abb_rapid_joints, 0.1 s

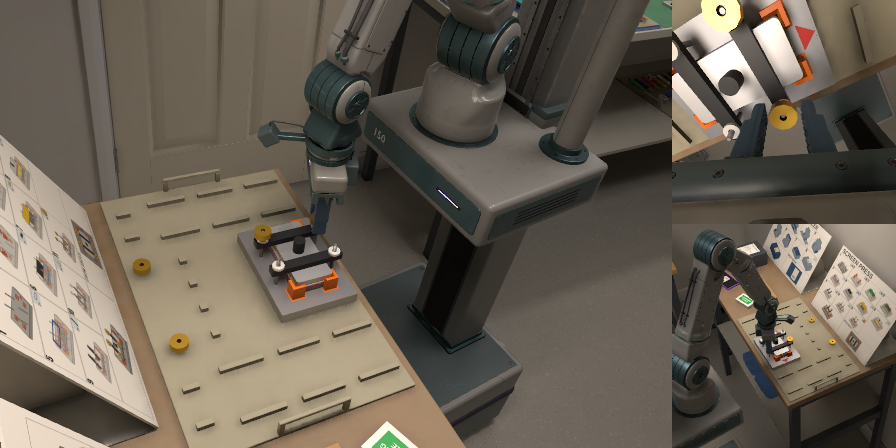R joints -19 24 -5 134 5 23 37, 405 87 81, -1 0 -100, -47 -88 0, 32. Torso joints 549. Base. Camera 879 689 746, -49 -57 -66, -83 54 14
MoveAbsJ [-18.7,23.6,-5.1,133.6,5.2,23.3,37.0], vmax, fine, tool0;
g_MoveTo 32.2;
Set_torso [548.5];
Set_base [0.0,0.0,0.0];

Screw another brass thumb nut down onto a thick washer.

MoveAbsJ [-12.4,23.6,2.1,133.7,-2.1,23.1,16.4], vmax, fine, tool0;
Set_base [0.1,0.0,0.0];
